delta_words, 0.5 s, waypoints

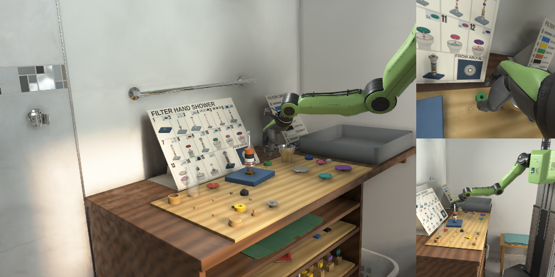R 207 360 1387, -21 98 -4, -19 0 98, 29, tips 15 17 124, 15 77 126, 6 44 74, -10 41 66. Base. Camera 427, -1 21 98, 100 6 0

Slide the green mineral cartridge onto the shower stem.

R right 3 down 41 away 6 ccw 3 close 1t500500500i500500500m500500500r500500500 B500500500
